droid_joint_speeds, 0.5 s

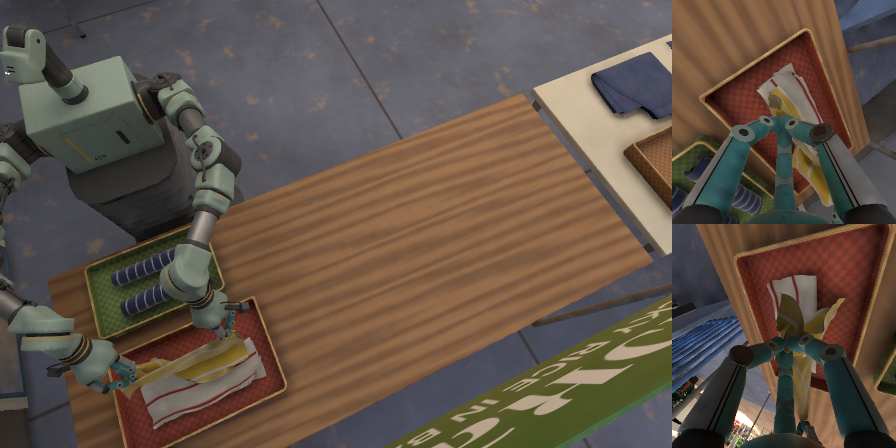R joints 107 14 -105 53 121 -80 -81, 736 -116 199, 43 10 -90, -73 62 -28, 4, tips 0 -7 148, 10 7 147, -8 7 147. L joints 109 15 -110 54 -105 83 16, 726 141 198, 40 0 -92, 92 1 40, 0, tips 0 2 147, 2 -8 147, -8 -4 143. Torso joints 257. Base. Camera 938 343 1203, -34 15 -93, 40 92 1

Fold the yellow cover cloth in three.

[-0.09, 0.05, 0.05, 0.02, 0.30, -0.22, 0.11, 0.90, 0.000, 0.000, 0.000, 0.000, 0.000, 0.000, 0.000, 0.000, 0.000, -0.05, -0.01, -0.04, 0.00, 0.11, 0.21, -0.13, 0.90, 0.000, 0.000, 0.000, 0.000, 0.000, 0.000, 0.000, 0.000, 0.000, 0.000, 0.000, 0.000, 0.000]
